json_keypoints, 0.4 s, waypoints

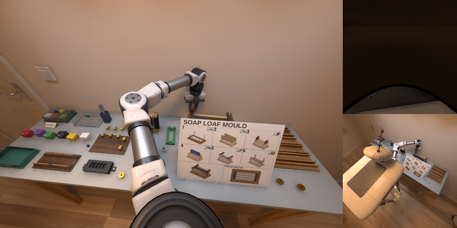R 833 -68 995, 0 1 -100, 23 -97 -1, 24. Base. Camera 252 9 1487, 73 7 -68, 10 -100 0
{"arm": {"points": [832.9, -68.5, 1114.5, 827.6, -46.4, 994.7, 837.7, -89.3, 994.4]}, "base": [0.0, 0.0, 0.000]}

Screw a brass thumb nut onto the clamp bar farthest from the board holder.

{"arm": {"points": [833.4, -71.8, 1113.5, 847.7, -48.9, 993.4, 819.7, -95.1, 993.5]}, "base": [0.0, -0.1, 0.000]}
